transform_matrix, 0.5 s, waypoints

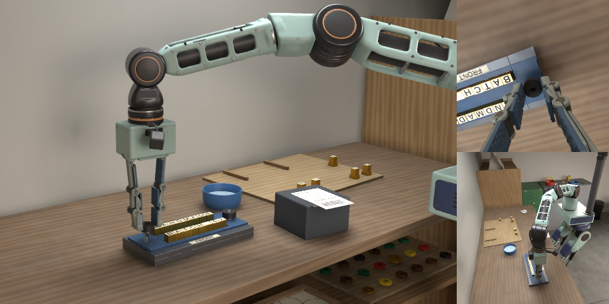R 443 554 879, 0 0 -100, 7 100 0, 28. Base. Camera -521 1166 1298, 74 -62 -25, -64 -77 2
matrix: -0.998 0.070 0.000 0.443 0.070 0.998 -0.001 0.554 -0.001 -0.001 -1.000 0.879; gripper: 0.028
base: 0.000 0.000 0.000

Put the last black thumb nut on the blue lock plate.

matrix: -0.966 0.260 0.000 0.443 0.260 0.966 -0.001 0.553 -0.001 -0.001 -1.000 0.866; gripper: 0.019
